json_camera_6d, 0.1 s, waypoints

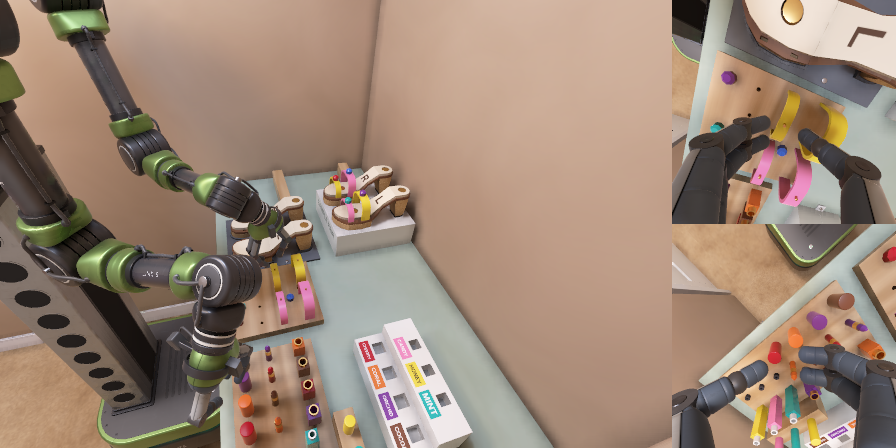R -193 294 555, -6 76 65, 32 -60 73, 28, tips 0 -24 129, 12 22 130, -12 22 131. L -174 88 851, -2 76 65, 82 -36 44, 29, tips 0 24 146, 12 -23 146, -12 -22 147. Base. Camera 1539, 5 -76 -64
{"right": {"position": [-0.193, 0.294, 0.555], "rotation": [-0.946, -0.248, 0.211, 0.320, -0.600, 0.733], "gripper": 0.028, "thumb": [0.000, -0.024, 0.129], "index": [0.012, 0.022, 0.130], "middle": [-0.012, 0.022, 0.131]}, "left": {"position": [-0.174, 0.088, 0.851], "rotation": [-0.571, -0.542, 0.617, 0.821, -0.362, 0.442], "gripper": 0.029, "thumb": [0.000, 0.024, 0.146], "index": [0.012, -0.023, 0.146], "middle": [-0.012, -0.022, 0.147]}, "base": [0.000, 0.000, 0.000]}

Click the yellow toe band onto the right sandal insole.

{"right": {"position": [-0.192, 0.293, 0.555], "rotation": [-0.946, -0.248, 0.211, 0.320, -0.599, 0.733], "gripper": 0.029, "thumb": [0.000, -0.024, 0.129], "index": [0.012, 0.022, 0.130], "middle": [-0.012, 0.022, 0.131]}, "left": {"position": [-0.170, 0.095, 0.850], "rotation": [-0.356, -0.614, 0.705, 0.933, -0.196, 0.301], "gripper": 0.030, "thumb": [0.000, 0.024, 0.146], "index": [0.012, -0.023, 0.146], "middle": [-0.012, -0.023, 0.146]}, "base": [0.001, 0.000, 0.000]}
